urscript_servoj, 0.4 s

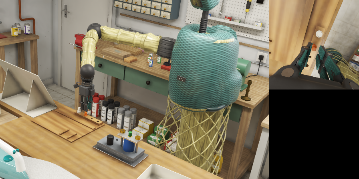R joints 100 71 66 119 -94 -76 -51, 610 -383 84, -1 0 -100, -99 -15 1, 23. Torso joints 691. Camera 1878 1053 1042, -70 -59 -39, -67 74 9
servoj([1.7432, 1.2347, 1.1500, 2.0723, -1.6440, -1.3236, -0.8834])
rq_move(202)
set_torso([0.691])

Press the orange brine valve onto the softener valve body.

servoj([1.7137, 1.2207, 1.1180, 2.0583, -1.6776, -1.2724, -0.8757])
